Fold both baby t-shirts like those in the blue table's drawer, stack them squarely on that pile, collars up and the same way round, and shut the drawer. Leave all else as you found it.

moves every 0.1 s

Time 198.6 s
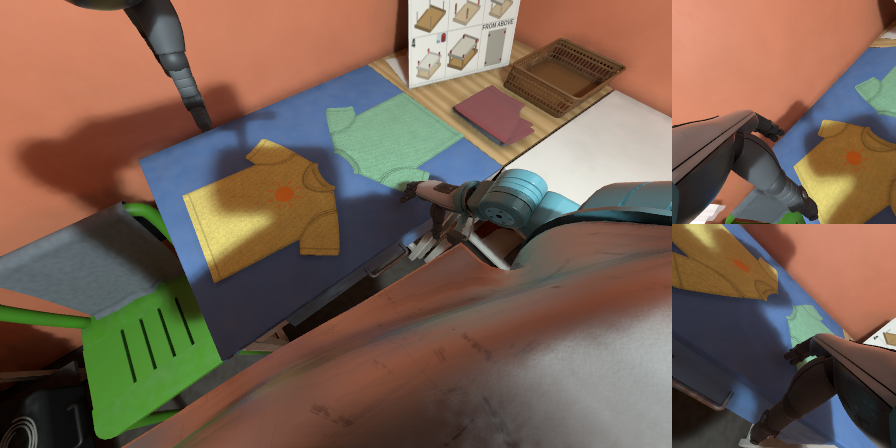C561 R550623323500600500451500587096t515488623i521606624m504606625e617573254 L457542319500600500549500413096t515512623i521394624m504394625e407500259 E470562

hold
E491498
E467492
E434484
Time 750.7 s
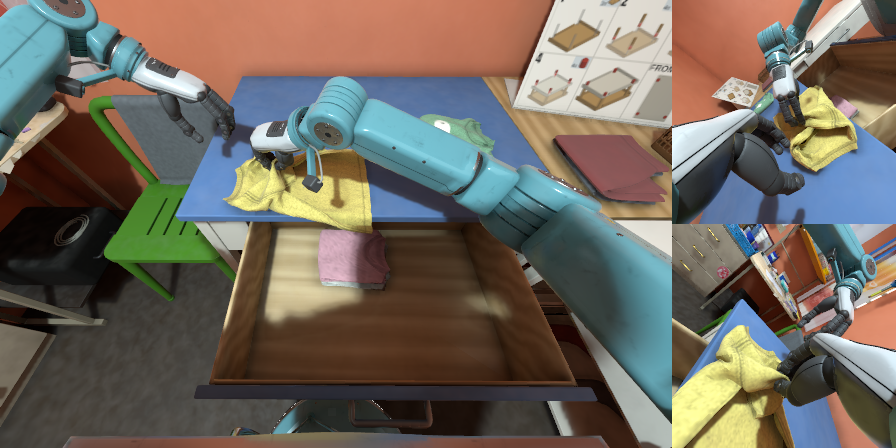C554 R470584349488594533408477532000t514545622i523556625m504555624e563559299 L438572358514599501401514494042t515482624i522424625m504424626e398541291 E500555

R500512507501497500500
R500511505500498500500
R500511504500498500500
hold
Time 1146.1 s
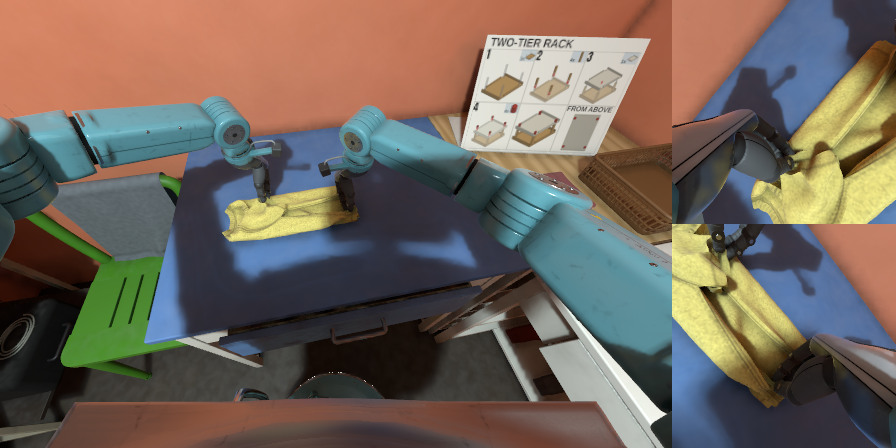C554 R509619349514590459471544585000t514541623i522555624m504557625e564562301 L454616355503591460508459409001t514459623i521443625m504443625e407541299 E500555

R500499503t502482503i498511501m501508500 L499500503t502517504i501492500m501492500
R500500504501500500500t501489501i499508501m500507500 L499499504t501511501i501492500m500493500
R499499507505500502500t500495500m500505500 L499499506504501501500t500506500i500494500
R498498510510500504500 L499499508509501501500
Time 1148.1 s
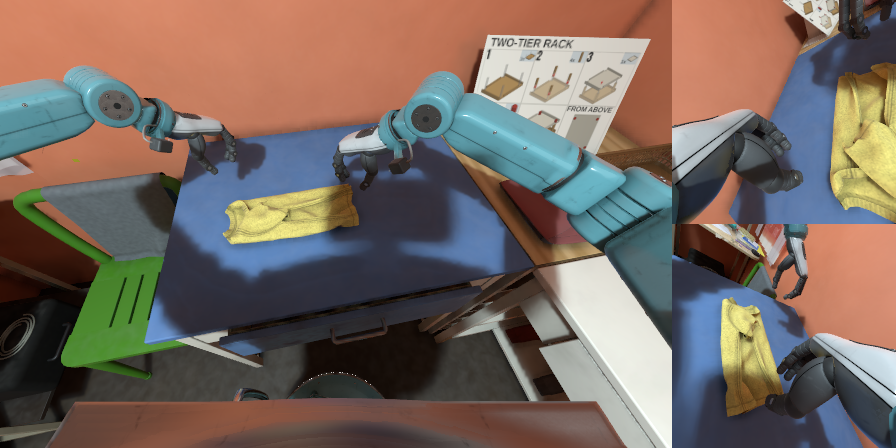C554 R510593346497600500418498557034t515523624i521571625m504571625e591558295 L435592360502600501446502416034t515478625i521429625m504428625e381535280 E500555

R502486489503485504500 L481487498504516498500
R502487489503486503500 L482489498504515498500
R502491493502492502500 L489493498503510499500
R501497498501497501500
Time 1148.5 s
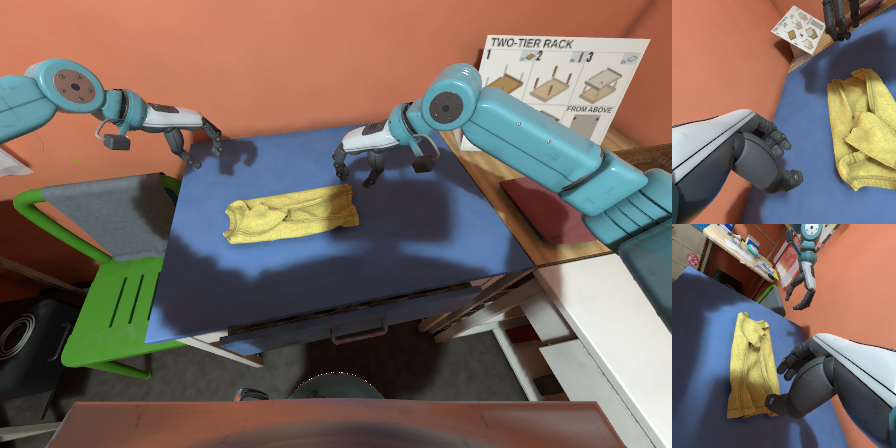C554 R510587342492600504409491541034t515523624i521571625m504571625e595557294 L428588360506600506431508429034t515478625i521429625m504428625e378536276 E500555

L500500500500501500500
hold
hold
B502504499
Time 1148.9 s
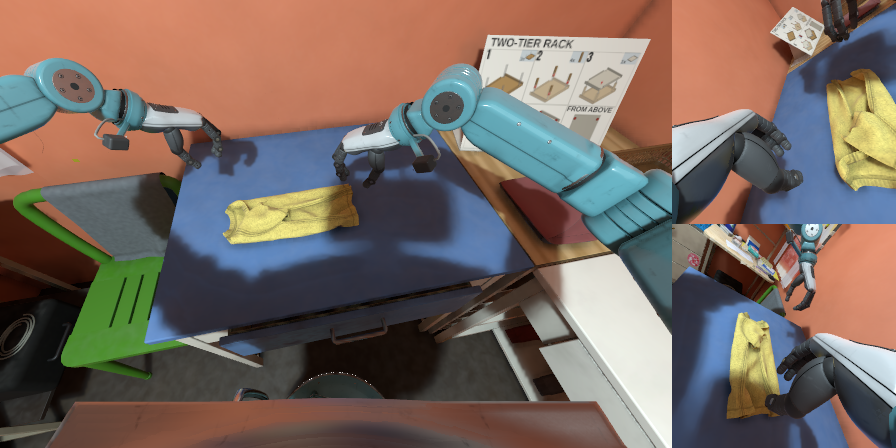C554 R510587343492600504409491541034t515523624i521571625m504571625e595557294 L428587360506600506430508429034t515478625i521429625m504428625e378536276 E500555

B507513495
B513522492
B514524491
B509517494
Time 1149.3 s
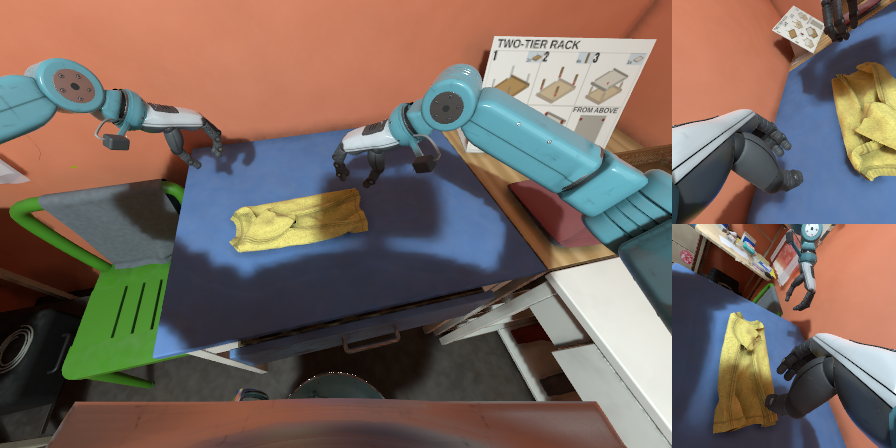C554 R510588342492600504409492541034t515523624i521571625m504571625e596557293 L428588360506600506430508429034t515478625i521429625m504428625e380536275 E500555

hold
hold
R501500499
hold
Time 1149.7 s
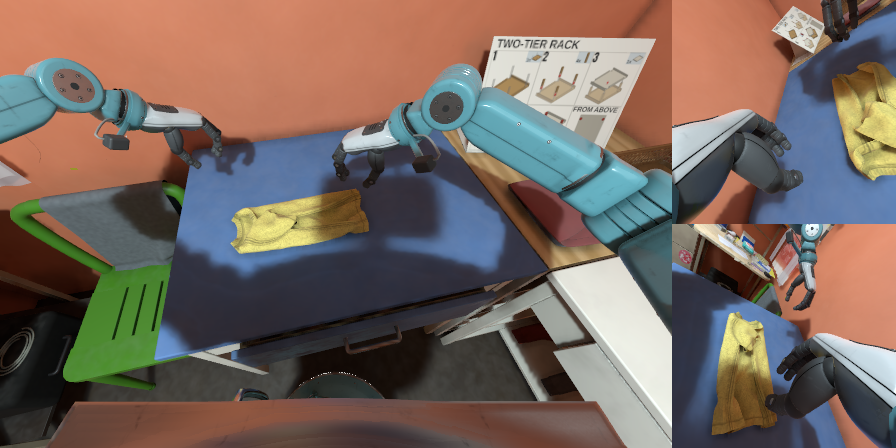C554 R510588342492600504409491541034t515523624i521571625m504571625e595557294 L428587360506600506430508429034t515478625i521429625m504428625e378536276 E500555

hold
hold
hold
hold
R482504494500495499500t500497500i500502500m500503500 L502505496500504500500t500503500i500498500m500498500
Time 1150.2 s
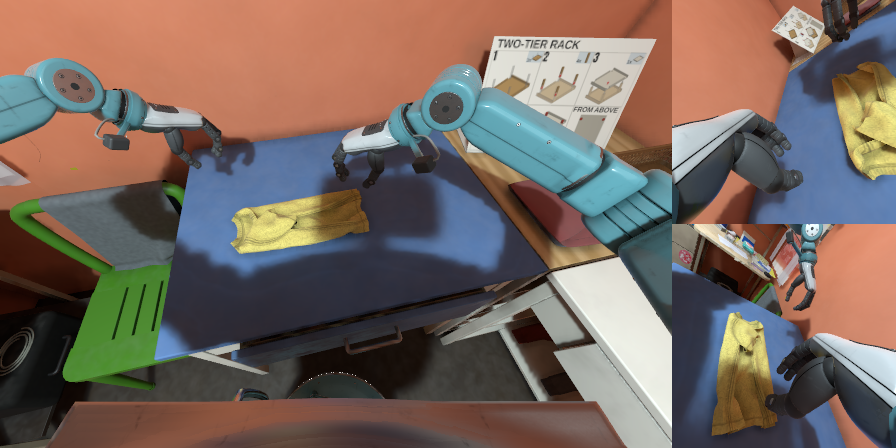C554 R510588342492600504409491541034t515523624i521571625m504571625e595557294 L428588360506600506430508429034t515478625i521429625m504428625e378536276 E500555

R465509488500490498500 L504510492500507500500
R456511485499487497500m500502500 L504513490500509500500t500502500i500498500
R456510485499487498500 L504512490500509500500
R456510484500487498500 L505511490500509500500
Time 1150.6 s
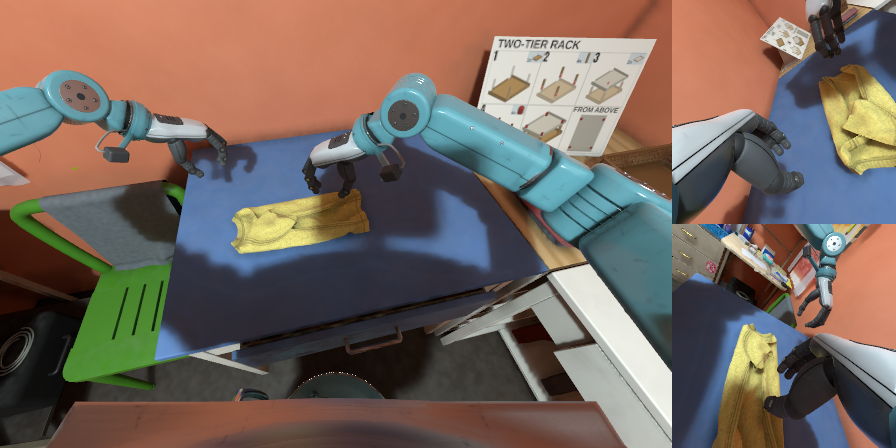C554 R494591337495600502404495526039t515520624i521573625m504574625e582559299 L430592356506600505423508437038t515480625i521426625m504426625e378538275 E500555

R456511485500487498500 L506512490500509500500
R456511485500488498500 L505512490500509499500
R456510485499488498500 L505513490500509499500
R456510484499487498500 L505512490500509500500
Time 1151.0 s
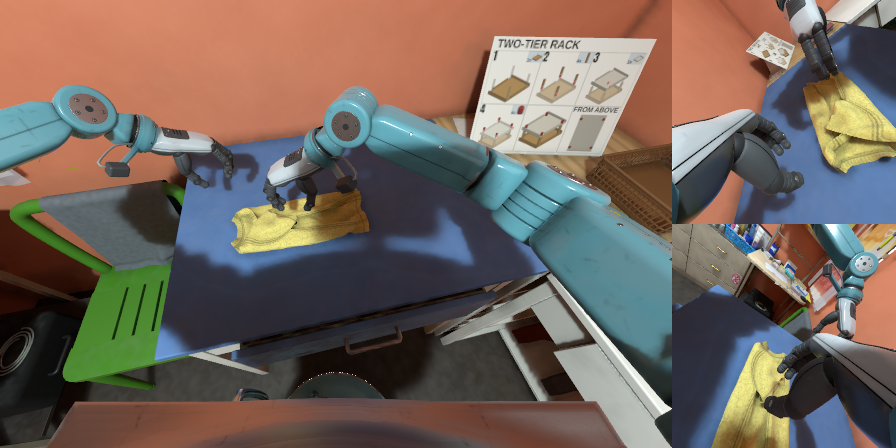C554 R476596331498600500400498508039t515520624i521573625m504574625e565560302 L432597352508600505415509448038t515480625i521426625m504426625e378541275 E500555

R457511485500487498500i500501500 L505512491500509500500
R461516487500490498500e461496499 L506515492500509500500
R465521488500493499500e466492499 L507519494500509500500
R467523489501494499500e468491497 L508521495500509499500
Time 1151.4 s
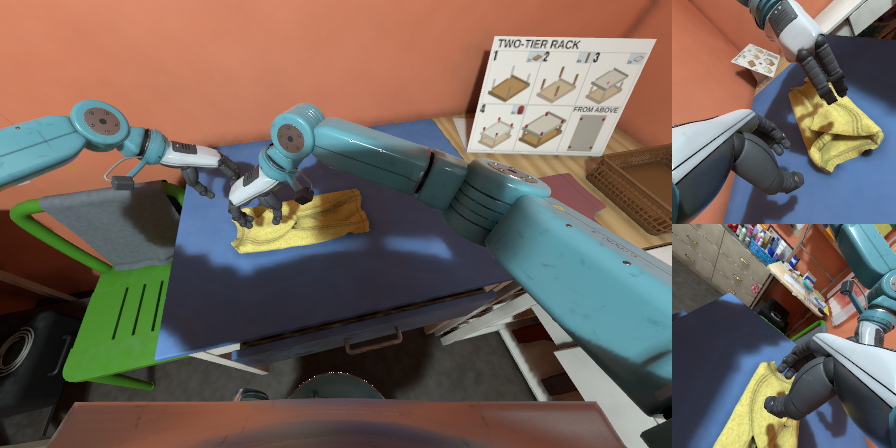C554 R461601326501600499400501494039t515520624i521574625m504574625e548558302 L434602349508600504410509458038t515480625i521426625m504426625e379544276 E500555

R467523490501494499500e465491495 L507521496500509499500
R467523490500493499500e461495490 L507522495500509500500
R470521491500494500500e462500487 L506520495500508500500
R481513493 L505512497
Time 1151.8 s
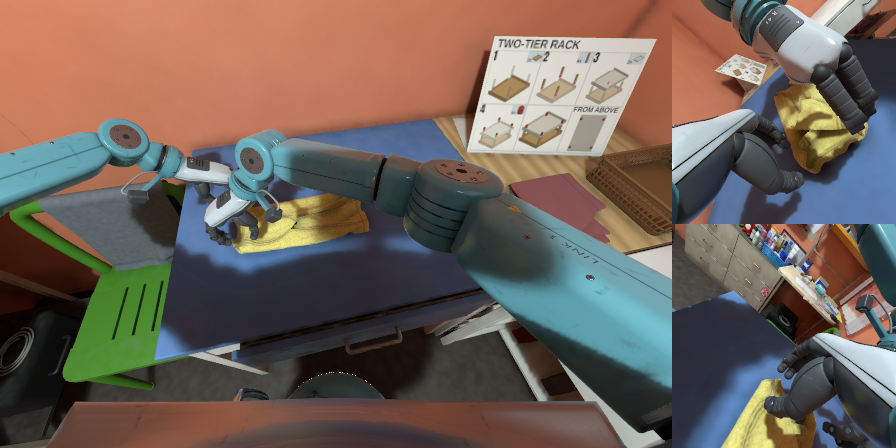C554 R446612321503600500401502483039t515520624i521574625m504574625e533556298 L437612347509600503405510471038t515480625i521426625m504426625e382549278 E500555

R493505497501499500500
hold
hold
hold
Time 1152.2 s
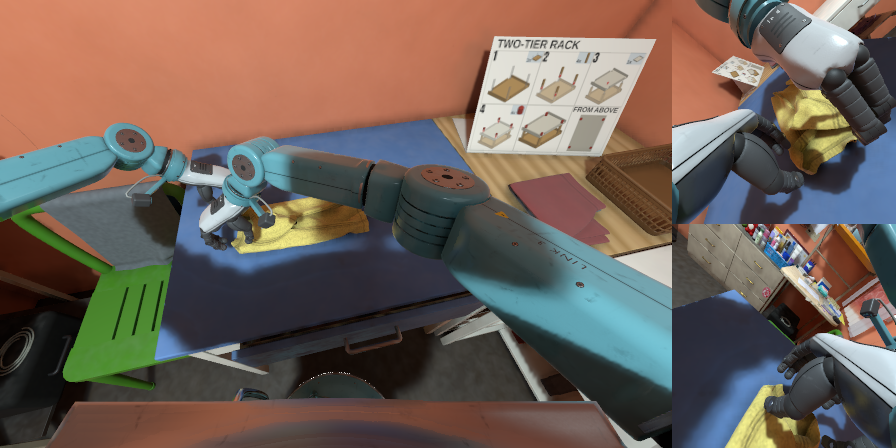C554 R444613320503600501402503482039t515520624i521574625m504574625e530557297 L438613346509600503404510472038t515480625i521426625m504426625e382550278 E500555

R498508500500500498500m500501500 L501508495501500499500t500501500i500499500m500499500
R498516500501500496500 L502517492
R498521499 L502523493500500499500
R499520500500500498500i500499500 L501520498t500499500i500501500
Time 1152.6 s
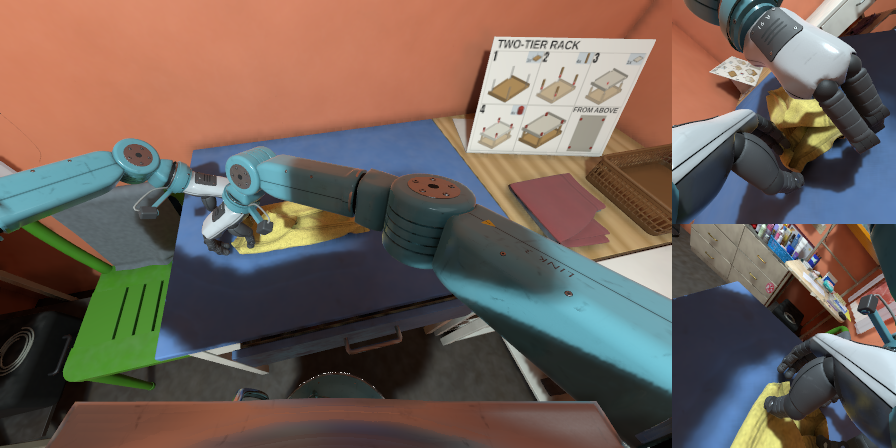C554 R444620320506600501402506482040t515520624i521574625m504575625e527558295 L439620344511599503405511472040t515481625i521425625m504426625e382552277 E500555

R501513500t500504500i500497500m500499500 L502513500i500502500m500501500
R503505500t500502500m500498500 L503505500t500497500i500503500m500503500
R504502501t500504500i500497500 L504504500t500495500m500501500
R505502502t501512498i500491498m500496499 L505504501t501487498i500506499m500503499
